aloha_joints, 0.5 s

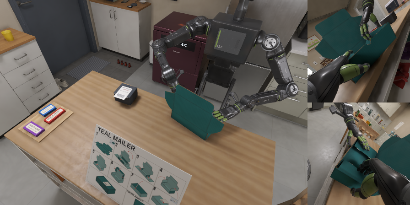R joints 63 39 -71 86 95 -57 -40, 510 -104 909, 0 6 -100, 24 97 6, 57, tips 15 11 125, 21 83 125, 5 84 125, -12 83 122, -28 85 109. L joints 18 44 -44 109 29 -26 16, 485 112 856, 37 -28 -88, -70 53 -47, 78, tips 59 -58 110, 27 -147 92, 4 -156 99, -16 -147 95, -42 -123 84. Torso joints 461. Base. Camera 1264 99 1702, -62 -33 -71, -50 87 3
[0.314, 0.764, -0.769, 1.894, 0.501, -0.449, 0.282, 0.82, 0.059, -0.058, 0.110, 0.027, -0.147, 0.092, 0.004, -0.156, 0.099, -0.016, -0.147, 0.095, -0.042, -0.123, 0.084, 1.099, 0.689, -1.241, 1.501, 1.652, -0.992, -0.702, 0.60, 0.015, 0.011, 0.125, 0.021, 0.083, 0.125, 0.005, 0.084, 0.125, -0.012, 0.083, 0.122, -0.028, 0.085, 0.109, 0.461, 0.000, 0.000, 0.000]

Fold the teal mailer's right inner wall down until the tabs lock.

[0.321, 0.762, -0.779, 1.887, 0.514, -0.466, 0.285, 0.80, 0.057, -0.060, 0.110, 0.027, -0.147, 0.092, 0.004, -0.156, 0.099, -0.018, -0.142, 0.101, -0.039, -0.121, 0.087, 1.087, 0.650, -1.269, 1.440, 1.609, -0.998, -0.713, 0.59, 0.015, 0.011, 0.125, 0.021, 0.082, 0.125, 0.004, 0.082, 0.125, -0.012, 0.083, 0.122, -0.027, 0.084, 0.109, 0.460, 0.000, 0.000, 0.000]
